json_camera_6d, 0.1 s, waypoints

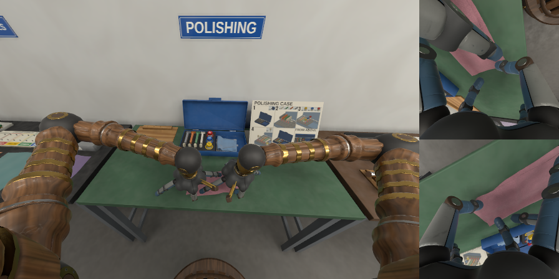R 102 207 668, -10 54 84, -32 -81 49, 44, tips 0 -32 178, 146 0 158, 0 32 178, -146 0 158. L -91 214 661, -10 54 84, 32 82 -48, 44, tips 0 32 178, 146 0 157, 0 -31 178, -146 0 157. Base. Camera 1498, 0 -75 -66
{"right": {"position": [0.102, 0.207, 0.668], "rotation": [-0.943, 0.221, -0.250, -0.320, -0.814, 0.486], "gripper": 0.044, "thumb": [0.000, -0.032, 0.178], "index": [0.146, 0.000, 0.158], "middle": [0.000, 0.032, 0.178], "ring": [-0.146, 0.000, 0.158]}, "left": {"position": [-0.091, 0.214, 0.661], "rotation": [0.944, -0.220, 0.247, 0.316, 0.816, -0.484], "gripper": 0.044, "thumb": [0.000, 0.032, 0.178], "index": [0.146, 0.000, 0.157], "middle": [0.000, -0.031, 0.178], "ring": [-0.146, 0.000, 0.157]}, "base": [0.000, 0.000, 0.000]}

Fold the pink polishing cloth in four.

{"right": {"position": [0.106, 0.210, 0.684], "rotation": [-0.942, 0.223, -0.250, -0.322, -0.810, 0.490], "gripper": 0.044, "thumb": [0.000, -0.032, 0.178], "index": [0.145, 0.000, 0.159], "middle": [0.000, 0.032, 0.178], "ring": [-0.145, 0.000, 0.158]}, "left": {"position": [-0.089, 0.223, 0.668], "rotation": [0.944, -0.221, 0.245, 0.317, 0.810, -0.493], "gripper": 0.043, "thumb": [0.000, 0.032, 0.178], "index": [0.145, 0.000, 0.158], "middle": [0.000, -0.032, 0.178], "ring": [-0.145, 0.000, 0.158]}, "base": [0.000, 0.000, 0.000]}
